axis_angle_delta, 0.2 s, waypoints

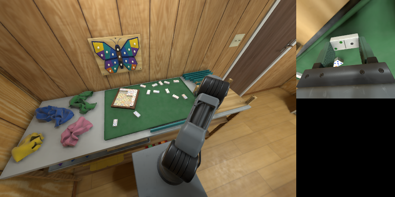R 426 -417 47, 0 -1 -100, -88 48 -1, 56. Base. Camera 15 144 689, 64 -19 -75, -28 -96 0

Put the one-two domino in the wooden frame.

position: 0.9 2.3 2.5; rotation: 0.00 0.02 1.00 3.8; gripper: 4.6
